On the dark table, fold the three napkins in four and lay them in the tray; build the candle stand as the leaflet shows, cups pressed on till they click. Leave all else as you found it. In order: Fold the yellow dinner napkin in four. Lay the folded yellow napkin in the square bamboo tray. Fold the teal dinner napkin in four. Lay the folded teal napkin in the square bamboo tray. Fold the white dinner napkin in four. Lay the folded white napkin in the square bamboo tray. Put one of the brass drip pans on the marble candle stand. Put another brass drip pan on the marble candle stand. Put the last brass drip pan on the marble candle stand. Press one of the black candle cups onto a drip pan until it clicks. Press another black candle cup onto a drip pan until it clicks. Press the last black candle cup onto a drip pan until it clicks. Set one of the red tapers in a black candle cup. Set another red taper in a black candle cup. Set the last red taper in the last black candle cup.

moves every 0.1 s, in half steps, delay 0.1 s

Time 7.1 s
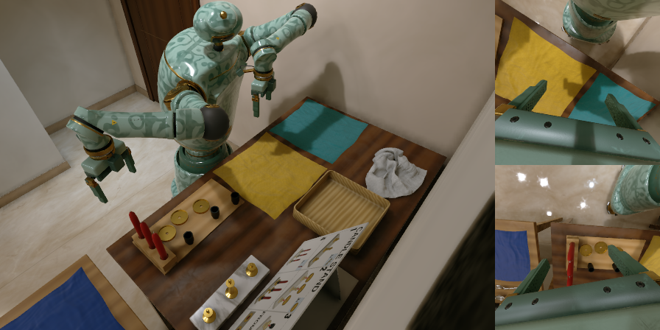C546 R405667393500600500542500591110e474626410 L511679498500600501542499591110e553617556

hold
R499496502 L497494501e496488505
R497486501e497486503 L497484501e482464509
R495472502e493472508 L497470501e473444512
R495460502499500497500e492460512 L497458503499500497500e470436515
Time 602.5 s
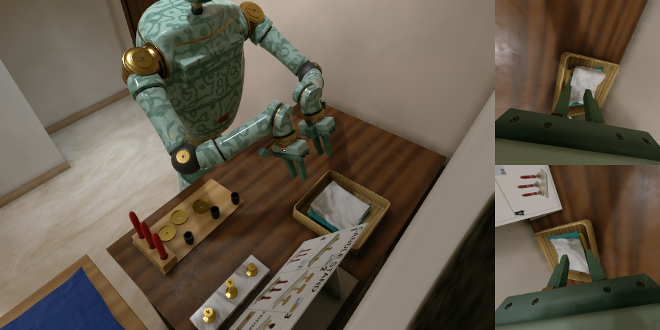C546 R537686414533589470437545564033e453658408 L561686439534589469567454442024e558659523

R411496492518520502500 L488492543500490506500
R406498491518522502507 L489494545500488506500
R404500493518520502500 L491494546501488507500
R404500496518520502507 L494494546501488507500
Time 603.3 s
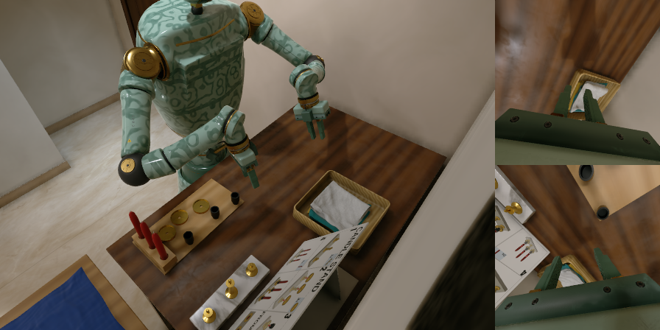C546 R497686411526596486461524589061e420655396 L558684459529592473580461454024e563659537

R398514504518526502500 L498498545504486510500
R399518505518526502507 L501498545505488512500
R405520506517526501500e392464518 L501500545505488512500
R412522507517524501504 L501500545505486512500
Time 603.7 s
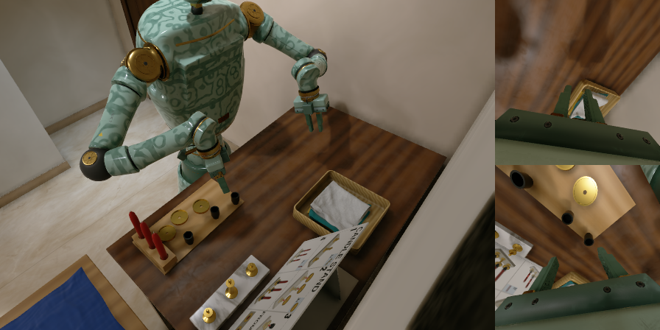C546 R476689412523597494479511597074e397649396 L558684469524594478587469461024e566656545

R418528508515524502500 L502498547505486512500e508488536
R426534505511522501500 L505498547505488512500
R439548504507518499500 L506500546504488510500
R449560503503514500500 L505500541505488509500
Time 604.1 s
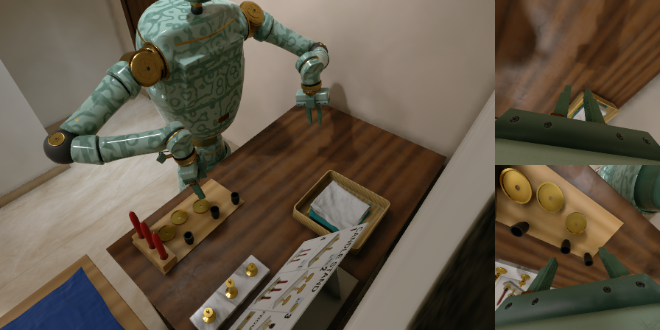C546 R459696413523597500497501600078e376637401 L559684479518597483592477469024e568653553

R464552503 L503500530504490507500
R477536502500504500500 L502500520503494506500
R489518499500504500500
R496506501
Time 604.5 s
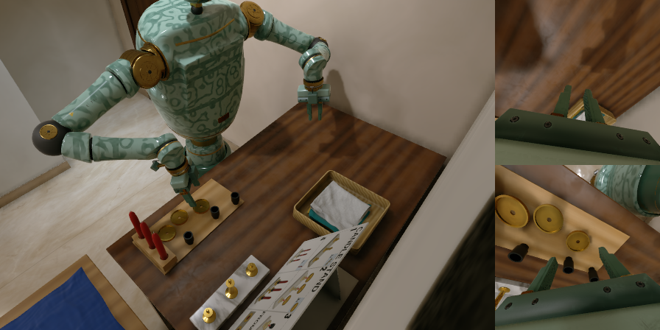C546 R452706413523597500502500600078e371631403 L559684485515598487595482474024e569650559

hold
hold
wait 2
R503504500
R506512500
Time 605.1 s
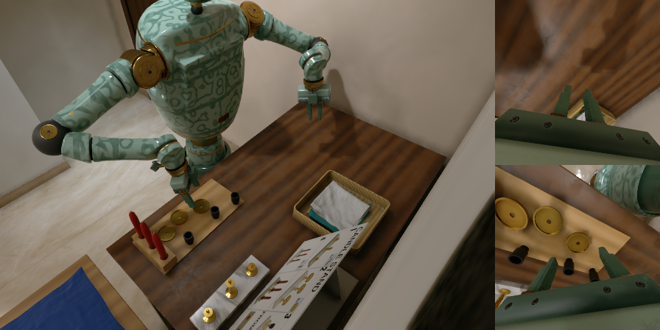C546 R452707413523597500503500600078e371631403 L559684485514598487595483474024e569650559

R508522500
R510530502
R513534502
R513534502
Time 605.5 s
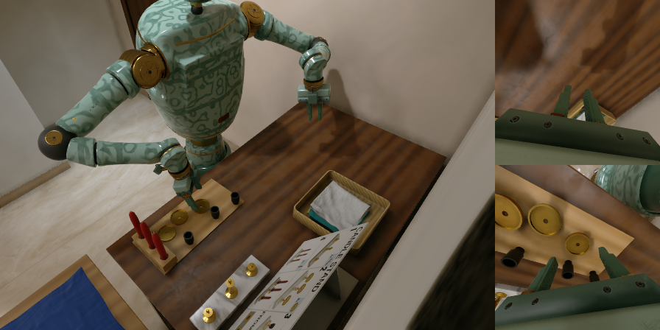C546 R454711414523597500503500600078e372637404 L559684485514598487595483474024e569650559

R510526502
R504516502
R501506501
hold
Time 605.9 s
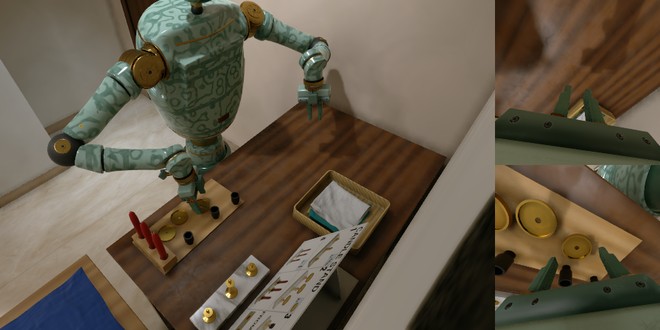C546 R456717414523597500503500600078e374643405 L559684485514598487595483474024e569650559

hold
R500502500500500500497
R500506500
R500514500
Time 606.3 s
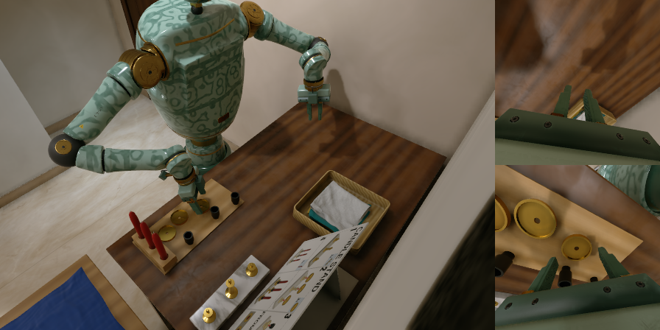C546 R456718414523597500503500600075e374644405 L559684485514598487595483474024e569650559

R499518501
R499520501
R500520500
R500516500
